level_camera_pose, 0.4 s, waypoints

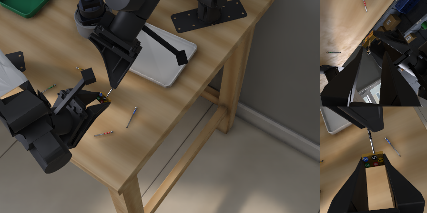R -152 784 505, 51 68 53, 67 7 -74, 30. L -114 747 528, -56 68 -46, -8 -60 -79, 32. Camera 1676, -3 85 53, 100 3 0
R462696376551568553567507426030 L472687382444568454492440421032

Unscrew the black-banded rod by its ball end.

R462696376551568553567507426020 L471688383444569455438429467032
